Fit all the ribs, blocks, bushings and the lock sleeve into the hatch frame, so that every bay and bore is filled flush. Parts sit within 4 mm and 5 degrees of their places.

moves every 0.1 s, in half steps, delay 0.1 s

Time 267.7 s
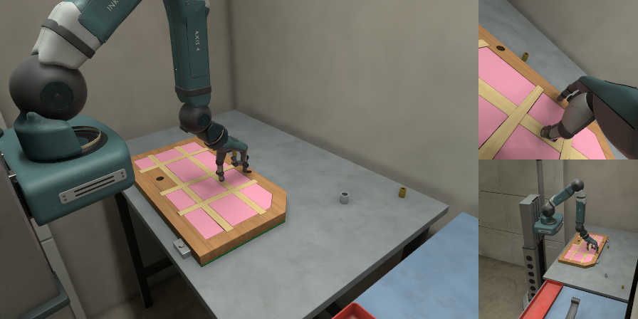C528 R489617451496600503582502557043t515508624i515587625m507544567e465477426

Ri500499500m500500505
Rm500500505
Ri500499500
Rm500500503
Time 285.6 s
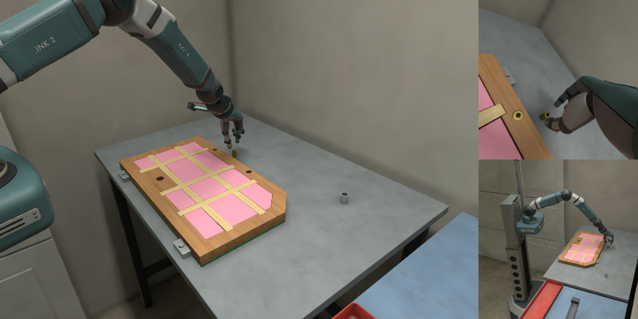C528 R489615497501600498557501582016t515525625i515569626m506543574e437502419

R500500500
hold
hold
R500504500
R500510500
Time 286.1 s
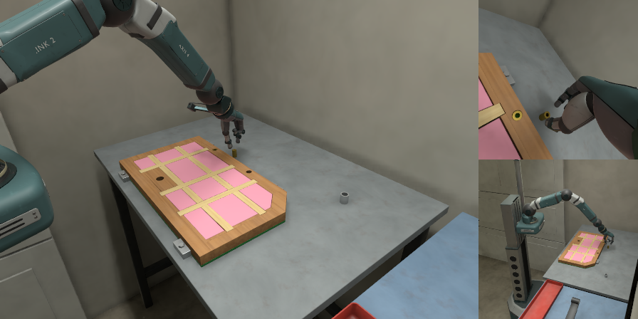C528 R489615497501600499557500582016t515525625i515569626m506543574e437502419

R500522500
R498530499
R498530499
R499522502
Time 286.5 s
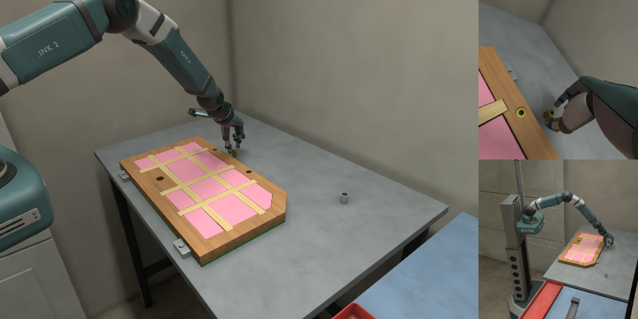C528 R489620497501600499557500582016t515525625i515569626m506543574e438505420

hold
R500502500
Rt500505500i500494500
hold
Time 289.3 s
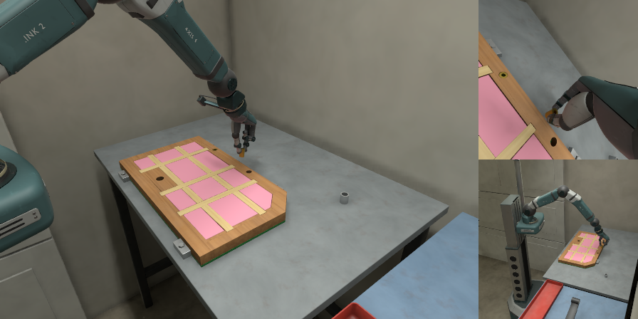C528 R497609470489598486567518572004t515532624i516558626m507544566e441492409

R522510440491510509500
R516514461496508505500
R509512480496504503500
hold
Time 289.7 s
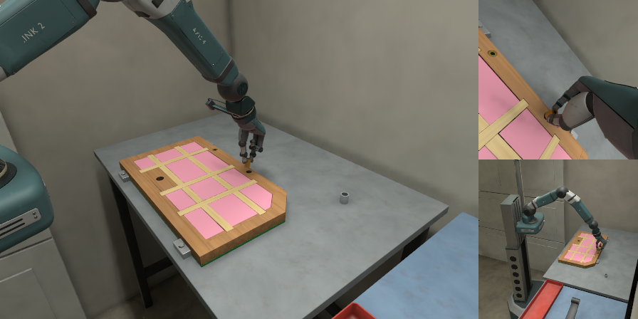C528 R501611459482597482570525566004t515532624i516558626m507544566e445491405

R501502498
hold
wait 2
R500506500501500498500
R501512498502500496500
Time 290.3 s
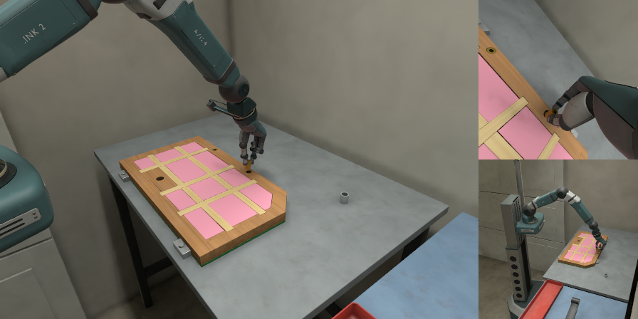C528 R501612458482597481570526566004t515532624i516558626m507544566e446491405

R501516498504500497500
R500514500
R502510501
R503506504
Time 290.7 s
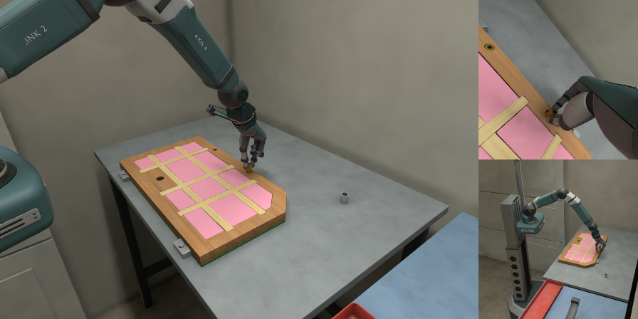C528 R501615458484597483571524567004t515532624i516558626m507544566e446493405

R503504504
R503502504503500499500
R500502500505502494500
R497502496510502489500
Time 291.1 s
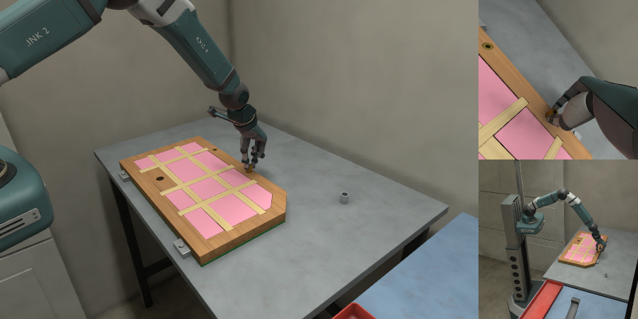C528 R502616459484597483571523567004t516532624i516558626m507544566e447494405

R496504494513500486500
R495504496511500485500
R495504496511500487500
R495506496510500489500
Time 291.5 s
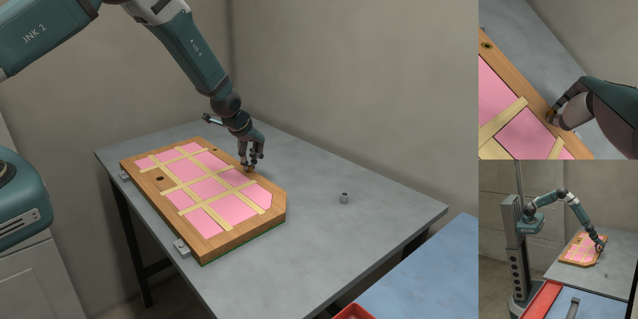C528 R501616458493599491573511568004t516532624i516557626m507544566e446491405

R495508496512502488500
R494506495512502488500
R495504496
R498504499501500498500
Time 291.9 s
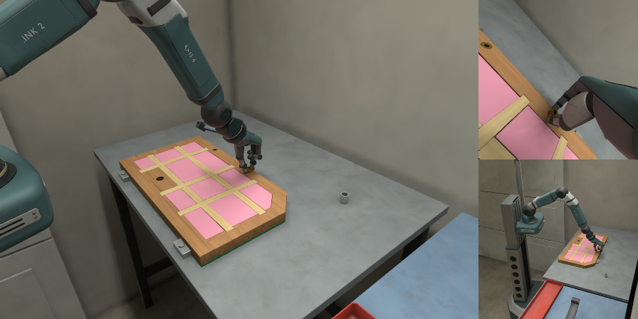C528 R501617458502600500574498567004t516532624i516558626m507544566e446491404

hold
hold
R500500500500500500500
hold
hold
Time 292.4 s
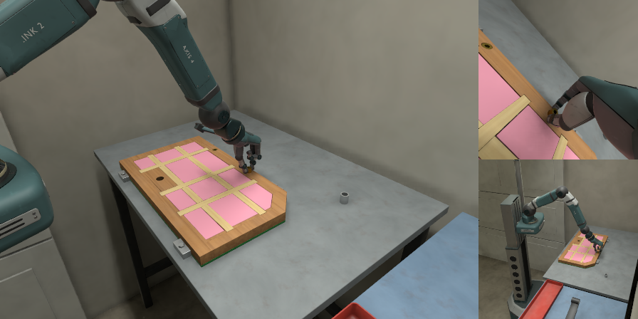C528 R501617458503600501574497567003t515532624i516558626m507544566e446491404

hold
Rt501504499i501495498
R500504500t500501500i500499500
Rt500498500i500502500
Rt500496500i500504500
Rt500493500i499508499m500500501
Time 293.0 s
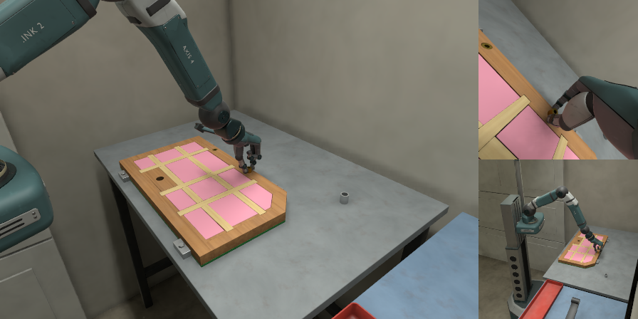C528 R501617458503600501574497567005t515532624i516560627m507544566e446491404

R498504499t500492500i499507499m500499503
Rt500492500i499504499m500498504
Rt500493501i500500499m500499504
Ri500499500
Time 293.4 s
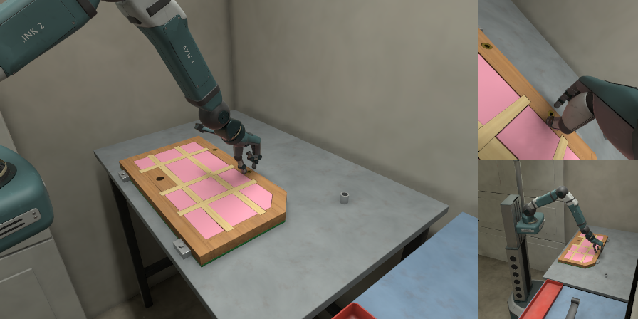C528 R501617458503600501574497567012t515527624i515566626m507543569e446491404

Ri500499500m500500502
R499500497m500500502
hold
Rt499496501m500501502
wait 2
R506490496t499488500i500506500
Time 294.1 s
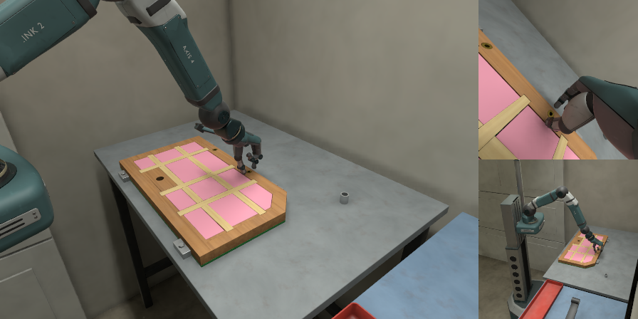C528 R501617458503600501574497567013t516526624i515566625m507543573e446491404

R515478492500502500500t499487500
R541470480500508500500t500495500
R566468467500512500500t501504500
R590480455499516502500t501507500
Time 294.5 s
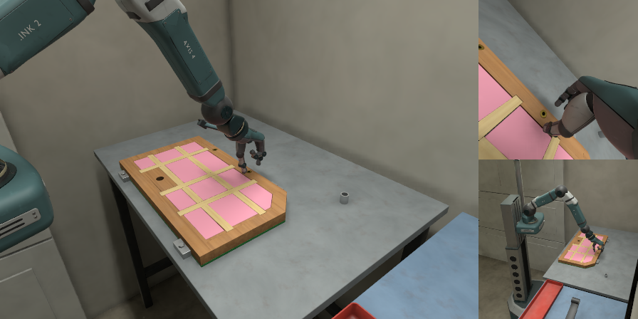C528 R505613455503600501576497565027t515515625i515571625m507543574e446489402

R605494448499520502500
R611500444500520500500
R613500441500518500500
R613500441500518500500
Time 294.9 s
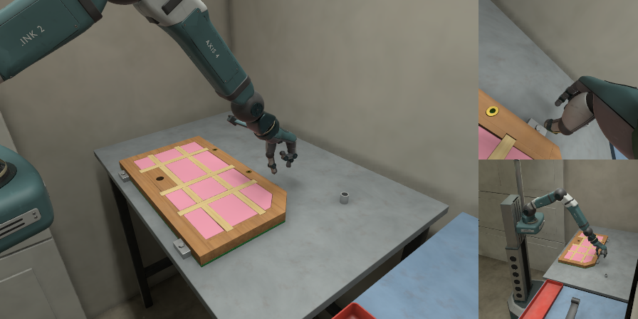C528 R526611445502600500584499554021t515522625i515571625m507543574e454493395

R613500441500516500500
R607500443500516500500
R598504447500514500500
R574514460500510500500
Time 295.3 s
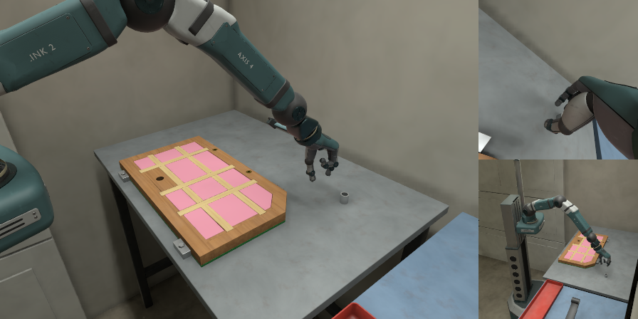C528 R550611433501600499590500543020t516522625i515571625m507543574e463503389

R550522473500506500500
R525518485
R510508494
R501502498501500498500
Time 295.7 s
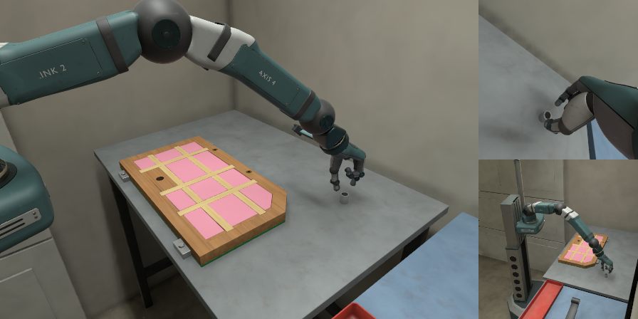C528 R562615427500600499593501538020t516522625i515571625m507543574e468513386

hold
hold
hold
R500504500
R500512500
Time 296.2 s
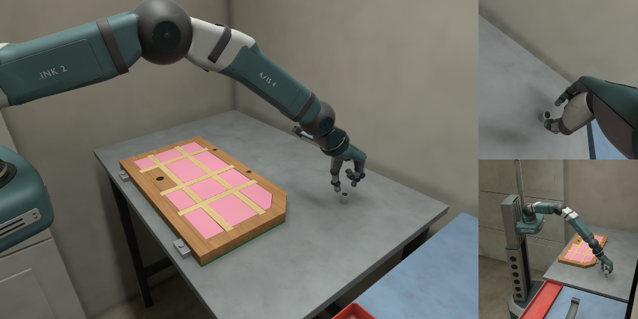C528 R562615426500600499593500538020t516522625i515571625m507543574e468514386

R500524500
R500530500
R500528500
R500522500
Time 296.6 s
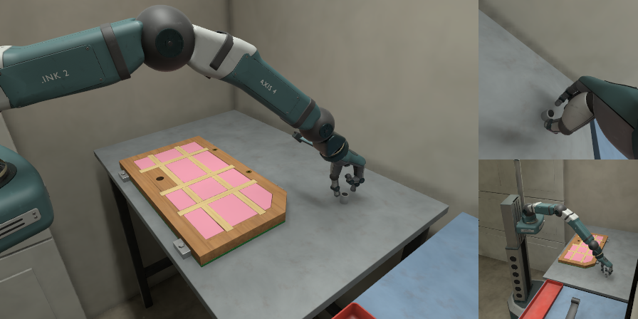C528 R562620426500600499593500538020t516522625i515571625m507543574e469517386

hold
R498504499
R500500500
Rt500505500i500495500
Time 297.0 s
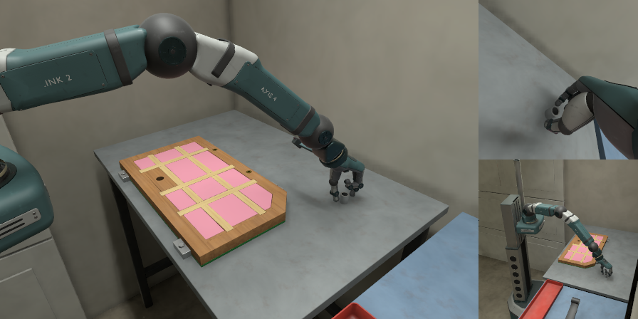C528 R562623426501600499593500538020t516522625i515571625m507543574e469519386

hold
Ri500495500
Rt500505500i500495500
Rt499505500i500495500
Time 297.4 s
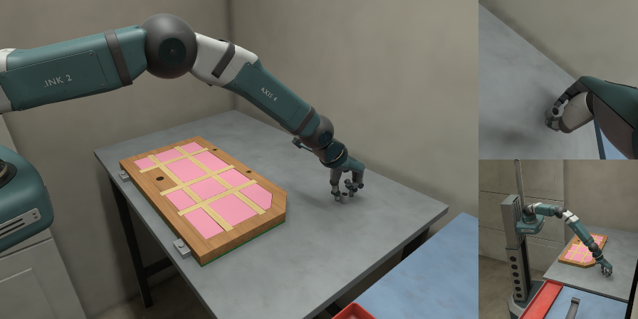C528 R562623426501600499593500538013t516526625i515567625m507543574e469519386

Rt499505500i500495500
Rt499505500i500495500
Rt500503499i500497499
Rt501505498i501495498m500500498
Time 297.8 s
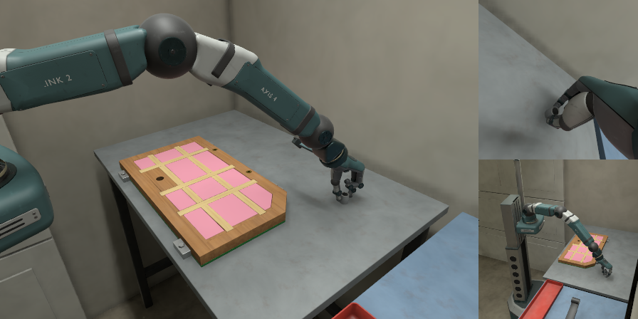C528 R562623426501600499593500538008t515530625i515563626m507543574e469519386

Rm500500497
Rt501507498i501493498m500500497
Ri501493499m500500497
Rm500500497
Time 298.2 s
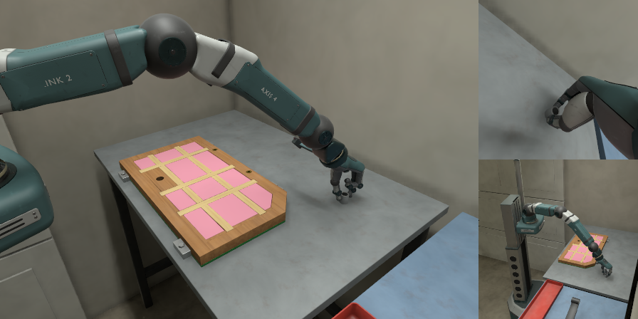C528 R562623426501600499593500538007t515530624i515562625m507543571e469519386

hold
Rm500500497
R500494500
R500484500
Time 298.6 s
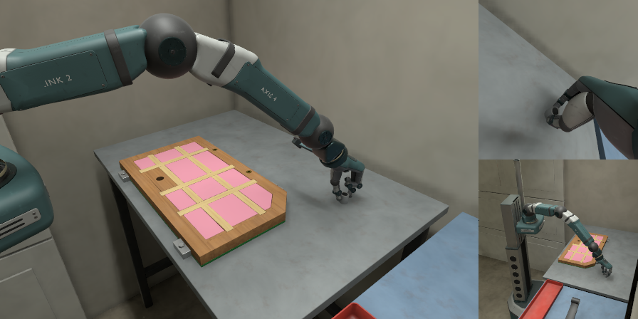C528 R562622426501600499593500538007t515530624i516562626m507543568e469519386

R496462500
R490434502
R472426507499496502500
R446444512498494504500
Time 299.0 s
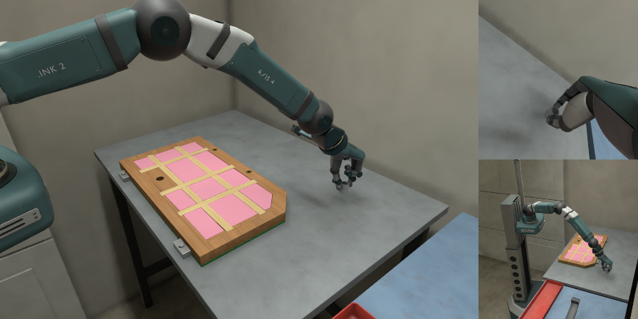C528 R560612427501600499592500538007t515530624i516562626m507543567e467512386

R423468517498492504500
R408486520497490505500
R400496523497488507500
R398500522497488505500
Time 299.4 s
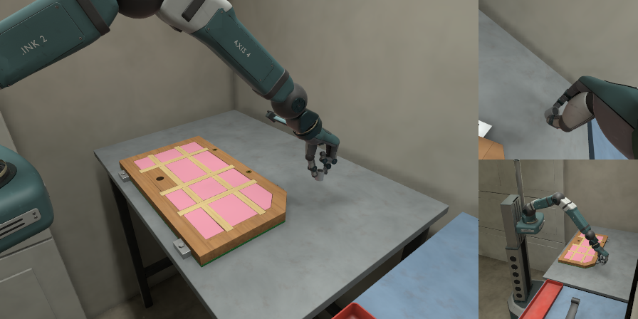C528 R543606430498600497590503544007t515530624i516562626m507543567e460496387

R397502522497488505500
R396502523497488507500
R398500524497486507500
R397500526497486505500
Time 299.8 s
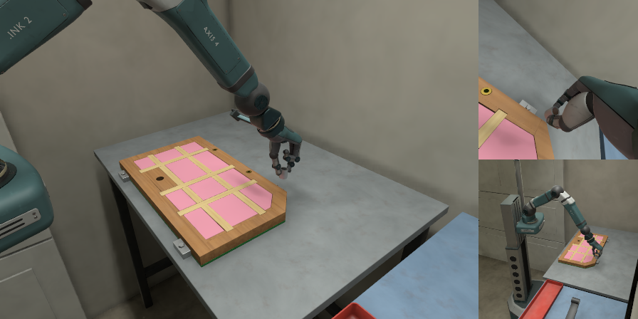C528 R520606435495600495585507552007t515530624i516562626m507543567e452486390

R397500526497484505500
R398500524495484506500
R398500524495484506500
R397500526496482505500
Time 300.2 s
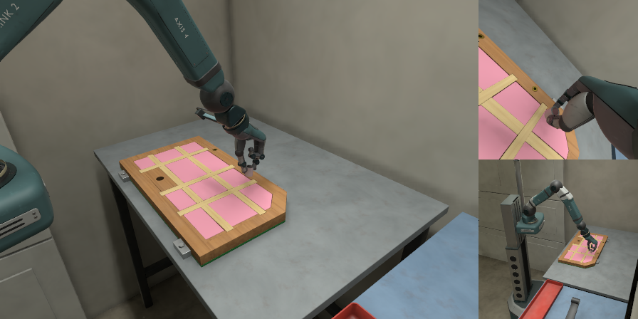C528 R498606439492599491578511562007t515530624i516562626m507543567e443478393

R395500525496482505500
R395500525496480505500
R395500525496480505500
R394500527496478505500
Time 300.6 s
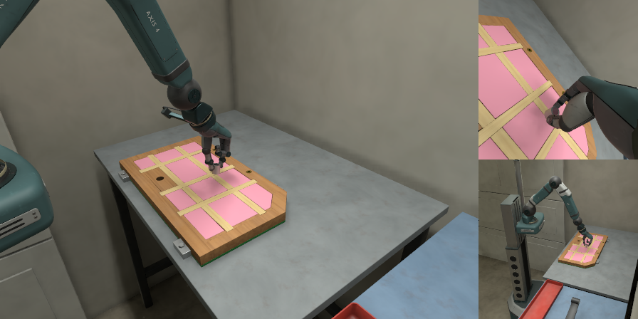C528 R475606444491599487567516572007t515530624i516562626m507543567e434473397

R394500527496478505500
R395500525496476505500
R395502525496476505500
R398506524496476505500
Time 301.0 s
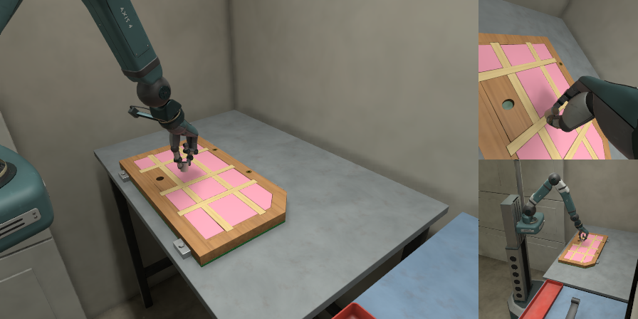C528 R453606449492598482553520582007t515530624i516562626m507543567e424470400

R412514522496478503500
R434526517496484503500
R459526511499490502500
R481516507
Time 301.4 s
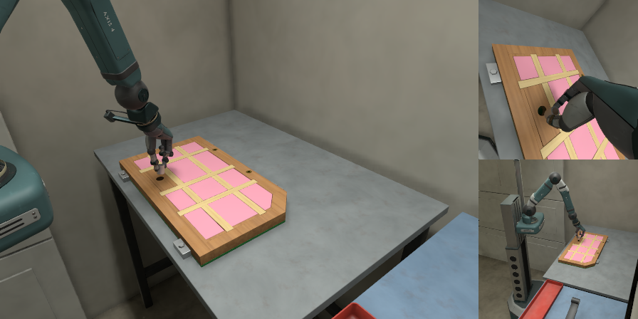C528 R437610452493597478541523588007t515530624i516562626m507543567e417471406

hold
hold
hold
R499506502t502507499i501493498m500501499
R499514502
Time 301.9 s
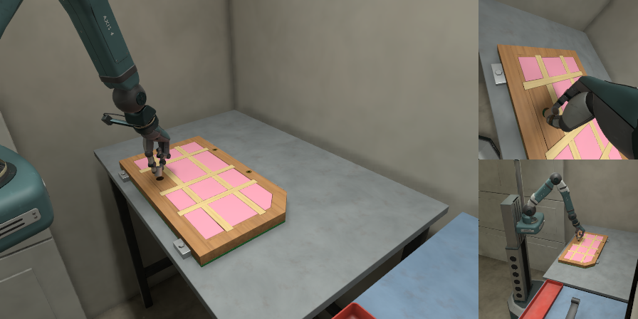C528 R436611453493597478540523589007t515530624i516562626m507543567e417472408

R499516502503500499500
R499514502
R501510503
R502506505
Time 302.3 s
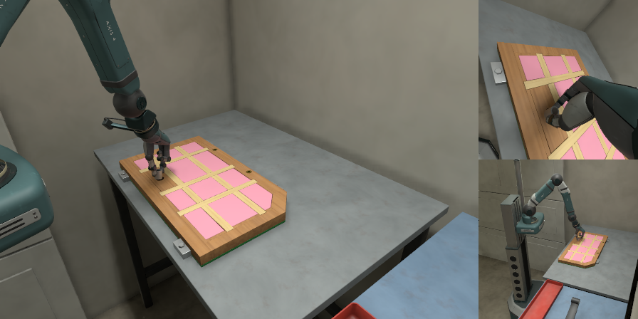C528 R435615453493598480540521589008t517530625i516562626m507544566e418474410

R502502505
R501502503502502501500
R500504500508502497500
R498504495514500493500
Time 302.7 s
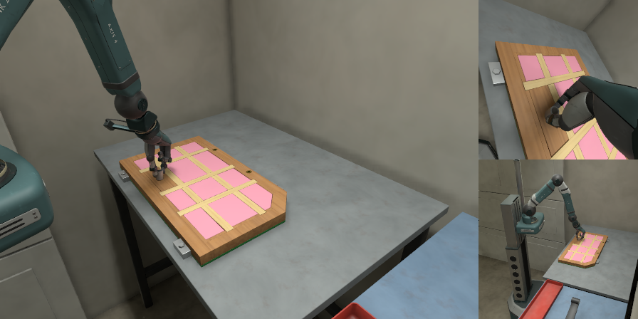C528 R436615454493598480540521589008t517530625i516562626m507544566e418475411

R496504494514500493500
R496504494514500493500t500507498
R498506495514500493500
R498506495514502493500
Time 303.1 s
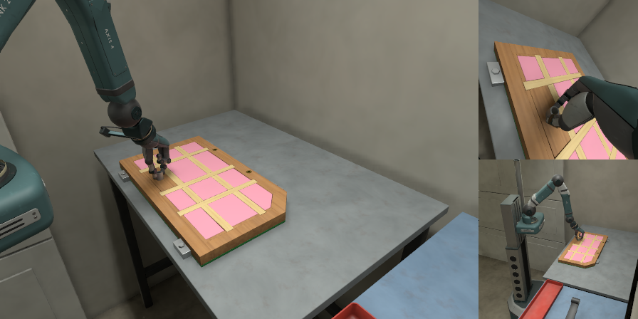C528 R435616454498600490541510591008t517530625i516562626m507544566e418476411

R496508494513502495500
R496508494513500495500
R498506495509500495500
hold
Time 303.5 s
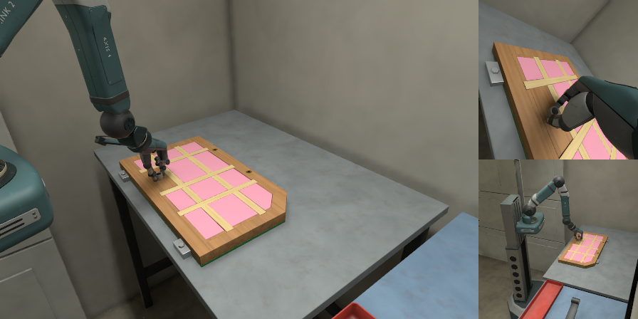C528 R435617453502600501542498591008t516531624i516562626m507544566e419478413

hold
R500500500
hold
hold
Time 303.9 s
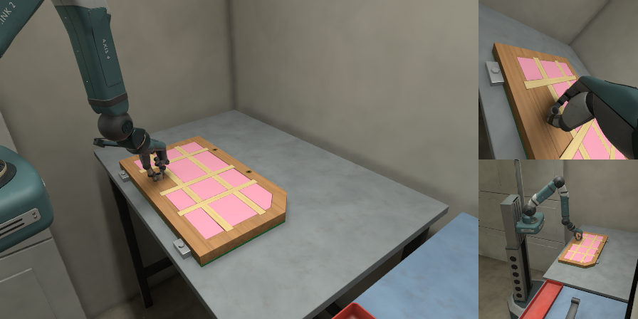C528 R435617453503600502542497591007t516531624i516562626m507544566e419478413

hold
Rt500505499i501493498
R500502500t500502500i500497500
R500506500t500499500i500501500
